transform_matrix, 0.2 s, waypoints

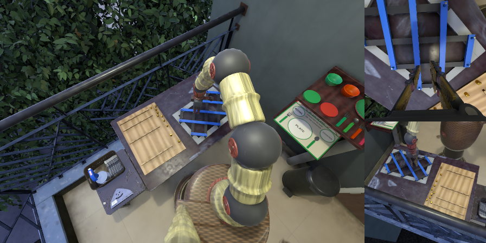R 598 151 714, 1 0 -100, -100 0 -1, 28. Base. Camera 40 199 1682, 42 4 -90, 10 -99 0
matrix: -0.004 -1.000 0.006 0.598 -1.000 0.004 -0.003 0.151 0.003 -0.006 -1.000 0.714; gripper: 0.028
base: 0.000 0.000 0.000

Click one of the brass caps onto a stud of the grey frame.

matrix: -0.004 -1.000 -0.001 0.572 -1.000 0.004 0.001 0.197 -0.001 0.001 -1.000 0.713; gripper: 0.025
